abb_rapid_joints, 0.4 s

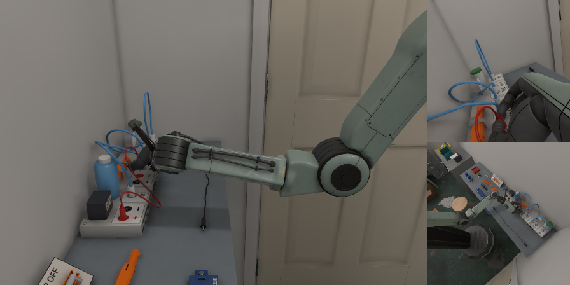R joints -31 22 78 -58 -74 136, 749 172 65, 81 10 -58, 13 -99 1, 0, tips 23 42 128, 25 68 130, 8 54 76, -14 52 67. Torso joints 655. Base. Camera 106 768 467, 51 -77 -37, -84 -55 0
MoveAbsJ [-30.6,22.0,78.2,-57.9,-74.1,135.6], vmax, fine, tool0;
g_MoveTo 0.0;
Set_thumb [22.7,42.2,128.2];
Set_index [24.9,68.2,130.3];
Set_middle [8.4,54.2,75.6];
Set_ring [-13.6,51.8,67.4];
Set_torso [655.1];
Set_base [0.0,0.0,0.0];

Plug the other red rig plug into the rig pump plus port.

MoveAbsJ [-30.7,23.0,76.8,-56.7,-75.3,140.3], vmax, fine, tool0;
g_MoveTo 0.5;
Set_thumb [24.5,51.2,124.2];
Set_index [26.5,59.2,125.3];
Set_middle [8.4,54.0,75.2];
Set_ring [-13.6,51.7,67.5];
